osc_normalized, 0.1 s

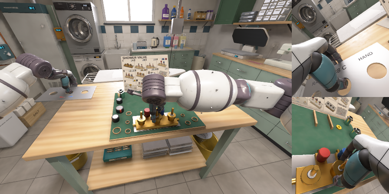R 659 -146 78, 0 1 -100, 80 -60 0, 32, tips 21 22 153, 22 94 155, 9 56 79. L 924 346 143, 19 0 -98, -98 0 -19, 50, tips 22 -23 153, 30 -93 155, 6 -94 155. Base. Head -10 33. Camera 240 -14 479, 83 -14 -55, -17 -99 0

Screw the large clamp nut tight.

[-0.006, 0.001, -0.001, 0.006, 0.006, 0.318, 0.33, 0.001, -0.013, 0.000, -0.001, 0.016, 0.000, 0.000, 0.006, 0.024, 0.000, 0.000, 0.000, 0.000, 0.000, 0.000, 0.41, 0.000, 0.000, 0.000, 0.000, 0.000, 0.000, 0.000, 0.000, 0.000, 0.000, 0.000, 0.000, 0.000, 0.000]
